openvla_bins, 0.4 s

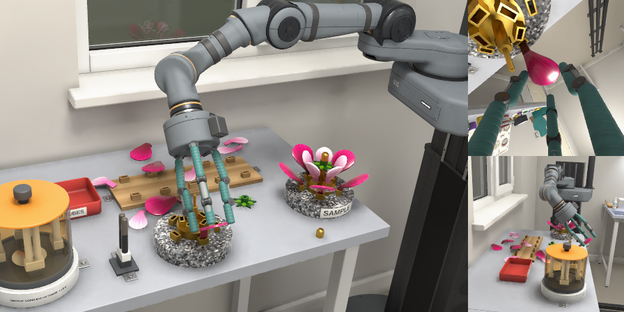R -42 118 1113, 23 95 -23, 85 -8 52, 64. Base. Camera 746, 7 -88 -47

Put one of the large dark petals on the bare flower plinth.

127 128 128 128 129 126 103 128 128 128
